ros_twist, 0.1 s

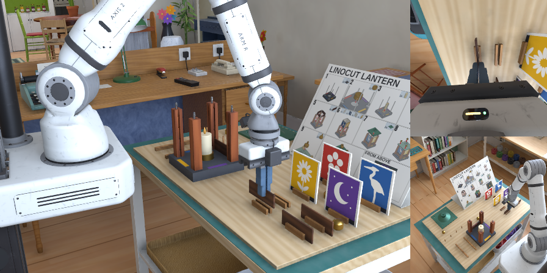R 453 -182 883, 0 0 -100, 99 12 0, 3. Base. Camera -30 -1060 1368, 34 88 -33, 93 -37 -3

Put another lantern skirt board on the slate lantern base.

twist: {linear: {x: -0.031, y: 0.114, z: 0.210}, angular: {x: 0.00, y: 0.00, z: 0.00}}
gripper: {position: 0.000}
cmd_vel: {linear: {x: 0.000, y: 0.000}, angular: {z: 0.00}}
